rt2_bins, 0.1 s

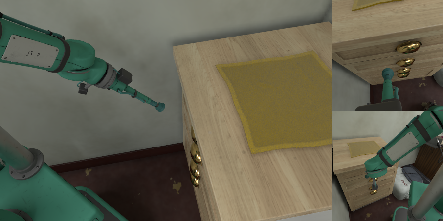R 114 537 802, 44 44 -79, 71 -71 0, 40. Camera 442 183 1424, -40 45 -80, 81 58 -7

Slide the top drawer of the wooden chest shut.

1 128 128 128 128 128 128 0
